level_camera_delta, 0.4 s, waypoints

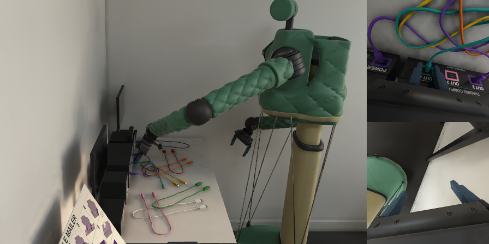R 404 894 2238, -31 93 19, -61 -34 72, 110. L -230 846 1876, -46 89 -3, 7 0 -100, 28. Base. Camera 889, 1 31 95, 100 -4 0

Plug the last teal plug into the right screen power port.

R500500500 L538434497500495500500 B500500500
